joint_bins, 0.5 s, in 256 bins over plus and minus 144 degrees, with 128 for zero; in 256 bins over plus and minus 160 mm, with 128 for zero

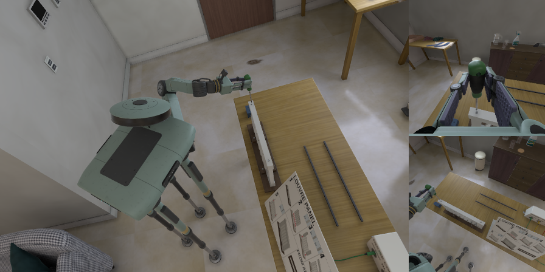R joints -45 107 38 133 100 76 -61, 582 -247 1232, 71 -62 -34, -66 -75 0, 32. Torso joints 615. Base. Camera -255 -758 2170, 40 47 -79, 47 -84 -26

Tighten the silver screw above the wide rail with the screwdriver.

128 127 129 129 128 128 127 0 128 128 128 128
